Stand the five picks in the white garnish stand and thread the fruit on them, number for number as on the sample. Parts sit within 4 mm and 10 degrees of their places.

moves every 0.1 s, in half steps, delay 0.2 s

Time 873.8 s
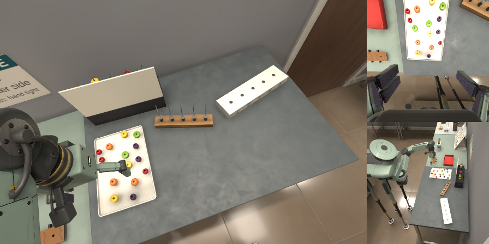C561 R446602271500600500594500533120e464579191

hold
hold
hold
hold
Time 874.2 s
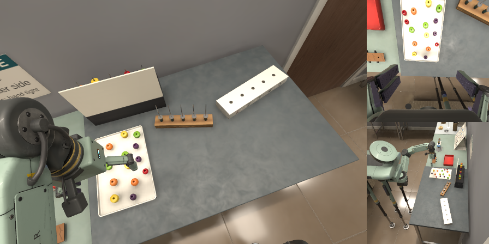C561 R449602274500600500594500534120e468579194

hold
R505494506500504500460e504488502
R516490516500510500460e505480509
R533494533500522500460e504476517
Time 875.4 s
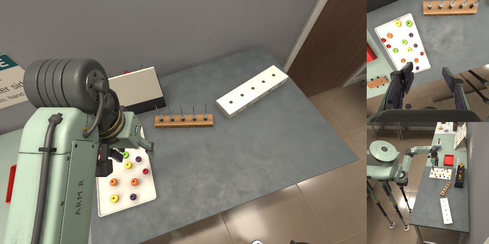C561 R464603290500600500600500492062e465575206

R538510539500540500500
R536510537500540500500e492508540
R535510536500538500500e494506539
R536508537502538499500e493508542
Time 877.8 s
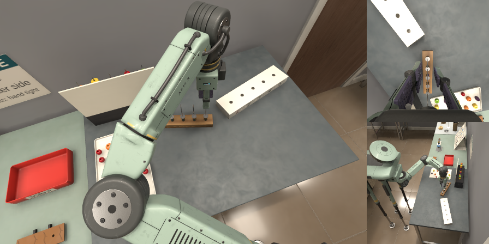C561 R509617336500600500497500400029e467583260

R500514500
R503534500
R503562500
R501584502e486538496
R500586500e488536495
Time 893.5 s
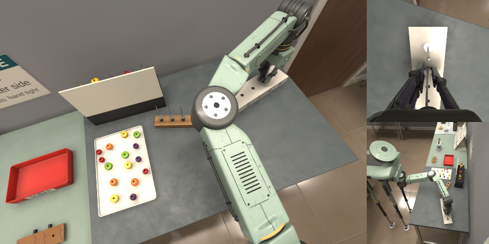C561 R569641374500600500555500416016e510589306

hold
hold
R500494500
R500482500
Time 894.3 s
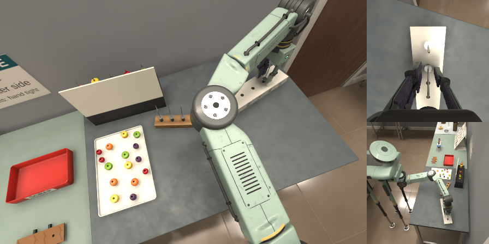C561 R567637374500600500554500416028e510587305

R406468456500518500500e424488449
R402468454498522501500e426488442
R405470454498522501500e433488441
R402470454498524501500e435490437
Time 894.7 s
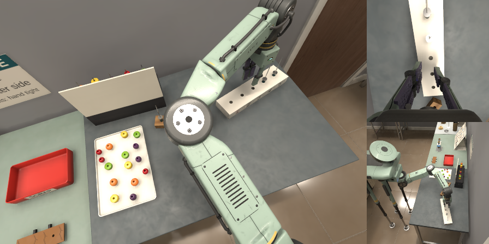C561 R550631366500600501544501410028e496583296

R401470453497524500500e438494435
R399470451497526500500e442498434
R402472454500524500500e449500436
R402474454498524501500e453500435
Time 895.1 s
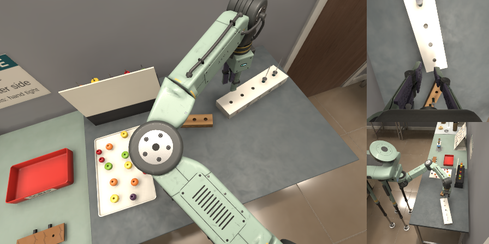C561 R529624356500600500528500404028e482581283

R403476456498522501500e459502438
R402476454498522501500e462504438
R401480453500520500500e463506434
R402484454498518501500e469508438
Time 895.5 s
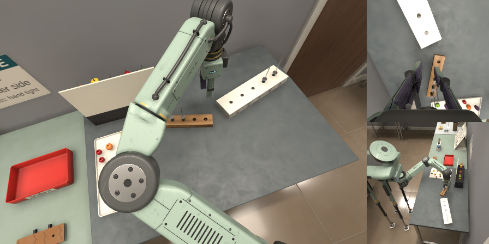C561 R509619346500600501511501401028e472581269

R418494461498514501500e476510450
R444506474497510500500e483512467
R473512486
R489508496
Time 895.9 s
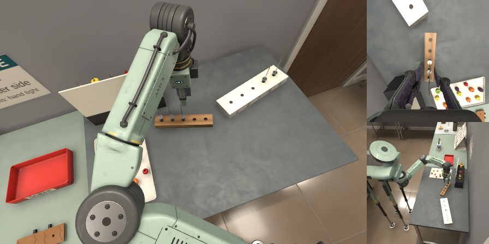C561 R490616337500600501499501400028e465583256

hold
hold
hold
hold
R500516500
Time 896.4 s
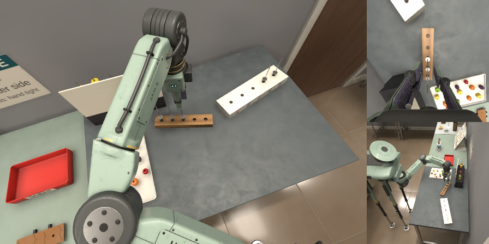C561 R488618336500600500498500400028e464585254

R501534502e497498490
R501560502e495498481
R500578500e491514486
R499584498e487534490
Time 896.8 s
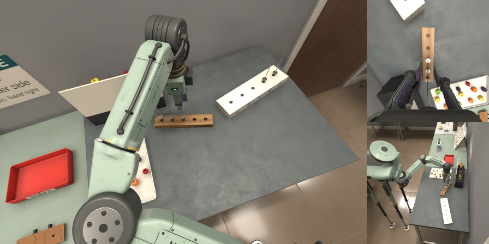C561 R488622336500600500498500400028e463585253

R500574500e488534492
R500552500
R502538499
R500518500
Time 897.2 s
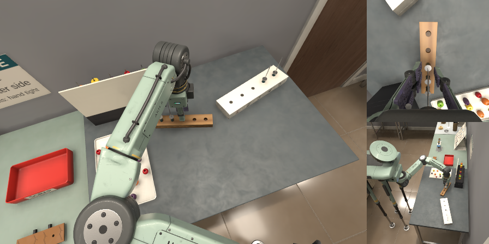C561 R488638336500600500498500400028e462590251

R500506500
hold
hold
R500500500500502500484
hold
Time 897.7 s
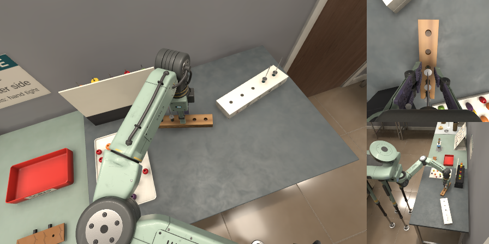C561 R488642336500600500498500400028e461592251

hold
hold
hold
hold
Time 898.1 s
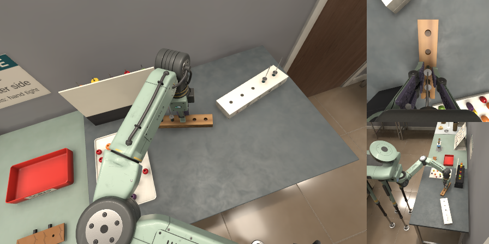C561 R488642336500600500498500400017e461592251

R500492500
R500478500
R508468504500498500500
R522470511500496500500
R546476521500490500500e516476528
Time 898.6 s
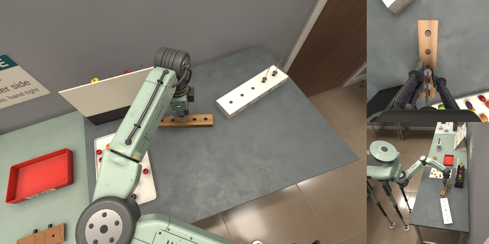C561 R488640336500600500498500400016e461592251

R575482534500484500500e525474549
R597486541501478502500e534476566
R602492545500474500500e538482570
R605492545502472499500e545482572
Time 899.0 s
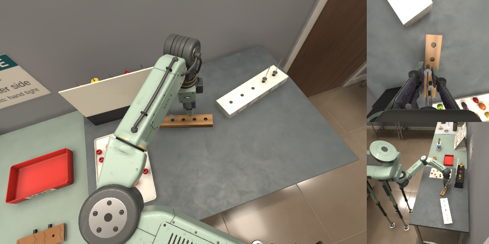C561 R497635340500600500505500400016e464587257

R604492546502470499500e549482571
R602494545500470500500e553484570
R602496545500470500500e559486571
R604496546502472499500e565488568
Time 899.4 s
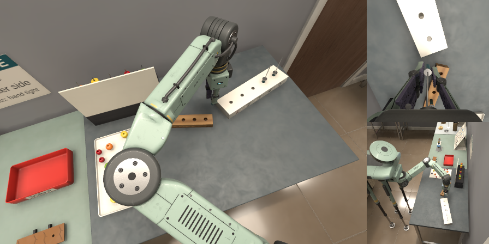C561 R519633350500600500524500403016e474583273

R604496546502472499500e568490566
R600498545502476499500e570494562
R594502541503480500500e570496556
R577506533503484500500
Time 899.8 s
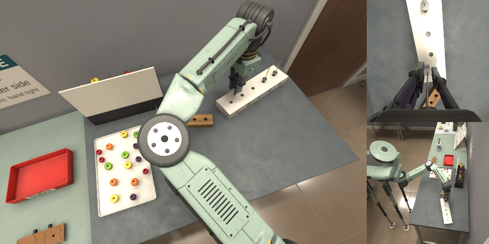C561 R541632360500600499544500410016e487580288

R548510520
R518510509502496499500
R504506505
R501502502
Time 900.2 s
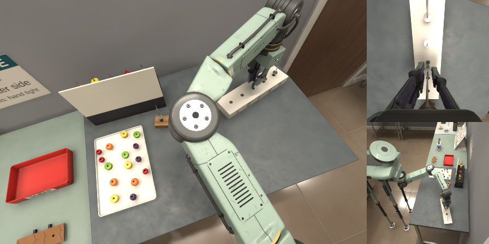C561 R557633366499600500554500416016e499581297

hold
hold
hold
R500502500
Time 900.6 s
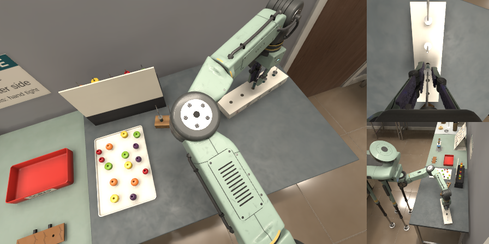C561 R557634367500600501555501416016e499581297

R502506499
R502510499
R500512500
R500512500
R500512500
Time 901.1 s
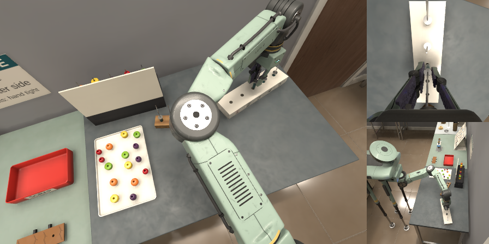C561 R557635367500600501555501416016e499582297

R500512500
R500512500
R500512500
R500512500
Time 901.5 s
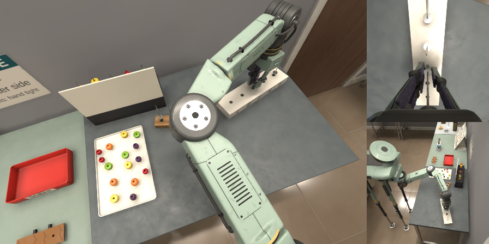C561 R557638367500600500555500416016e499583298

R500510500
R500512500e501498502
R500512500
hold
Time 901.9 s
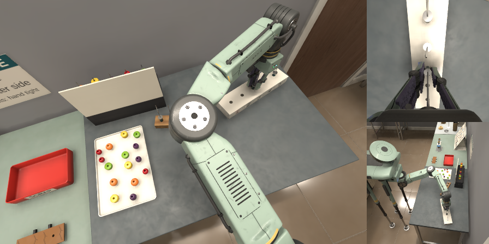C561 R557640367500600500555500416016e498584298

hold
hold
R500502500498500501512
hold
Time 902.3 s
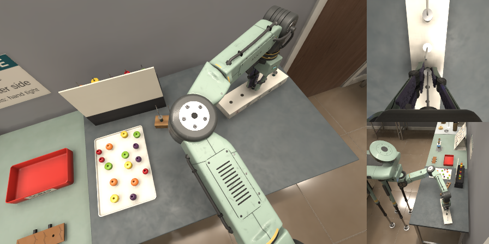C561 R557641367500600501555501416016e498584298

R500500500500500500500
hold
R500492500
R500482500
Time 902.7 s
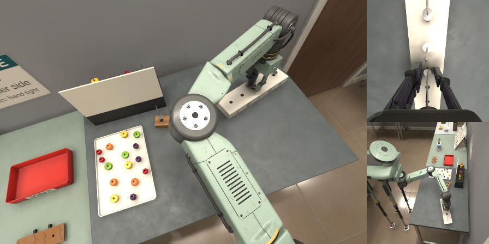C561 R557642367500600500555500416028e499584298

R488474495500502500500
R466470487500506500500
R440468477500510500500e459484464
R418466470500516500500e446484451
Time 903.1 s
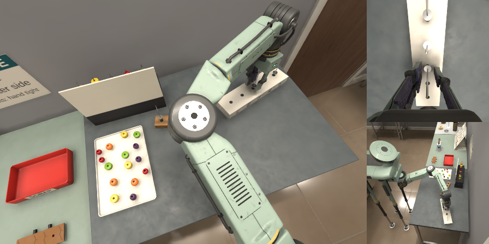C561 R556638366500600500554501416028e498583297

R405466464500518500500e440488443
R401466463499520498500e442490439
R405470464497522500500e449494441
R402470464498524501500e451496442
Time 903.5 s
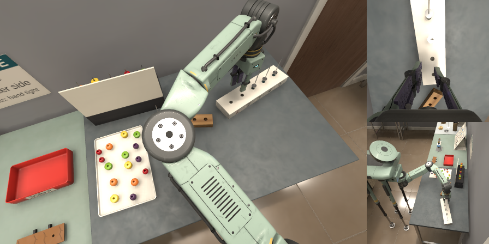C561 R538631359500600501544501410028e487580288

R401470463498526501500e453500440
R403472461498526501500e459500441
R404474463498524501500e463502443
R404474463498522501500e467502444
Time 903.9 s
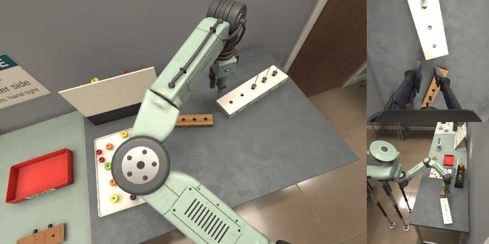C561 R518624352500600501527501404028e477579275

R401474463500522500500e470502445
R400476464500522500500e472504445
R402480464498520501500e477506451
R405486464498518501500e480506454
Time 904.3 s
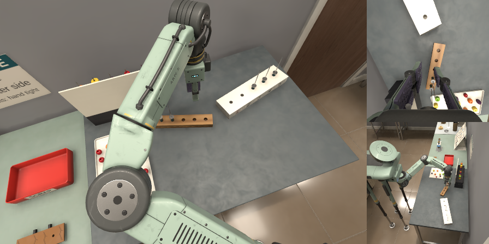C561 R497619344500600501511501401028e469580262

R420496470498514501500e484508462
R448508481500508500500e488508476
R477512491500504500500
R492508496
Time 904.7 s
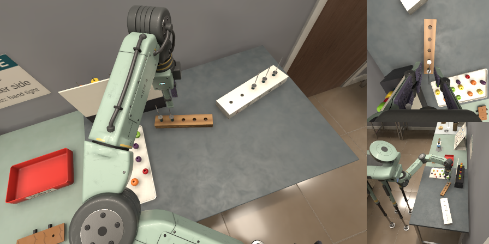C561 R479616337500600500499500400028e465582252

hold
hold
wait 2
R500514500
R500534500
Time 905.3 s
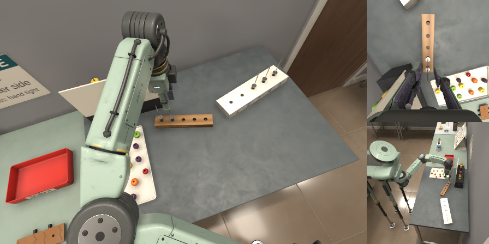C561 R478618336500600500498500400028e464583251

R498562501
R500580500e486536493
R500582500e488534492
R502572499
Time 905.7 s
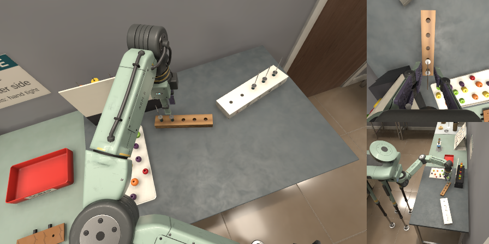C561 R477627336500600500498500400028e462587250

R500552500
R500536500500500500500
R500518500
hold
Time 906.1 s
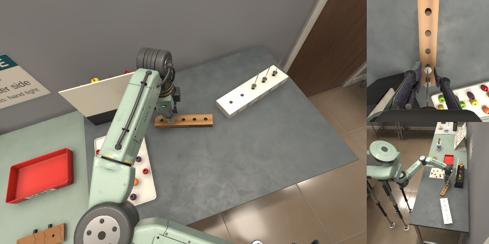C561 R477640336500600500498500400028e460594249

hold
hold
R500500500500500500484
hold
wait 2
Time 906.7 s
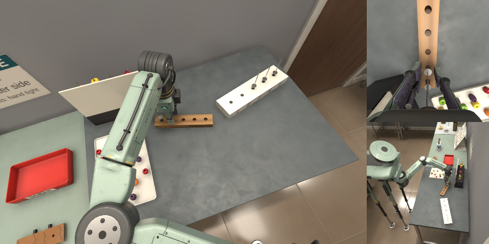C561 R478642336500600500498500400028e460595249

hold
hold
R500492500
R500476500
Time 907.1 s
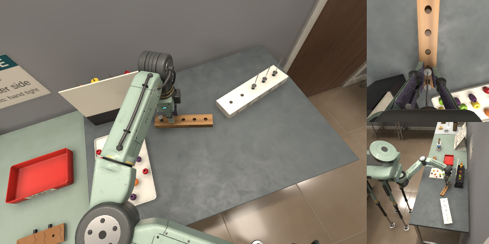C561 R478642336500600500498500400016e460595249

R507456502500498500500
R521438506500492500500e513462513
R544438515500486500500e519456526
R573456525500482500500e523464540
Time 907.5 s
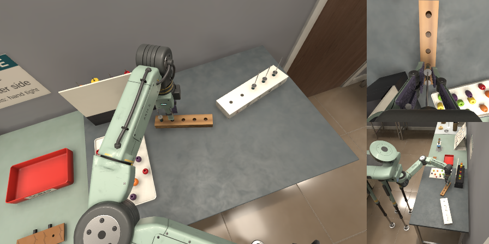C561 R479636337500600500499500400016e460593249

R594482531500478500500e525476552
R605498535500474500500e529482557
R603506534500472500500e530486558
R603506534500472500500e534488560
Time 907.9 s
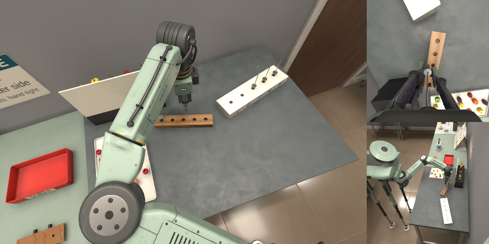C561 R494628342499600500514500401016e465585257

R605504535502472499500e538486562
R605506535502472499500e544486562
R602506535500472497500e547490562
R603506534500474500500e552492563
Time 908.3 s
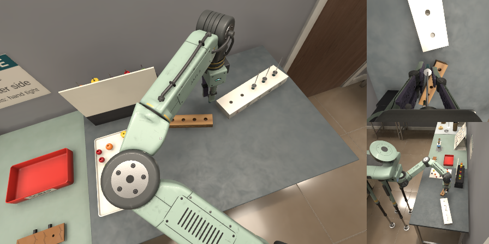C561 R516629349499600500534500406016e472582270

R601508533500476500500e553494560
R594510531502480499500e553494555
R573514525502486499500
R543518514502492499500
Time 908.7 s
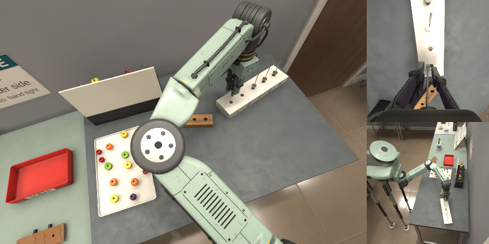C561 R537631356499600499550500414016e483580283

R515516506
R504508502
hold
hold
